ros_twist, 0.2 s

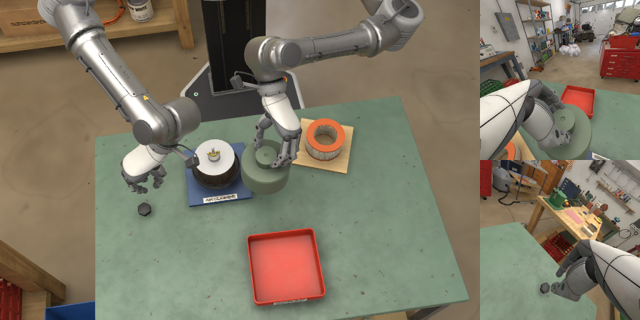R 712 -320 177, 0 0 -100, 24 -97 0, 5, tips 16 35 134, 17 65 135, 7 47 80, -11 44 71. L 694 -35 204, 26 -37 -89, -81 -59 0, 42, tips 14 -20 134, 25 -78 136, 7 -78 135, -11 -69 131. Base. Camera 1233 -156 1236, -46 5 -89, 17 98 -4

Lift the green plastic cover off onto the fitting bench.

right_twist: {linear: {x: -0.088, y: 0.154, z: 0.002}, angular: {x: 0.01, y: 0.00, z: -0.04}}
right_gripper: {position: 0.005}
right_thumb: {thumb_x: 0.000, thumb_y: 0.000, thumb_z: 0.000}
right_index: {index_x: 0.000, index_y: 0.000, index_z: 0.000}
right_middle: {middle_x: 0.000, middle_y: 0.000, middle_z: 0.000}
right_ring: {ring_x: 0.000, ring_y: 0.000, ring_z: 0.000}
left_twist: {linear: {x: 0.083, y: 0.150, z: -0.170}, angular: {x: 0.00, y: 0.01, z: 0.24}}
left_gripper: {position: 0.027}
left_thumb: {thumb_x: 0.000, thumb_y: 0.000, thumb_z: 0.000}
left_index: {index_x: 0.000, index_y: 0.000, index_z: 0.000}
left_middle: {middle_x: 0.000, middle_y: 0.000, middle_z: 0.000}
left_ring: {ring_x: 0.000, ring_y: -0.010, ring_z: -0.001}
cmd_vel: {linear: {x: 0.000, y: 0.000}, angular: {z: 0.00}}
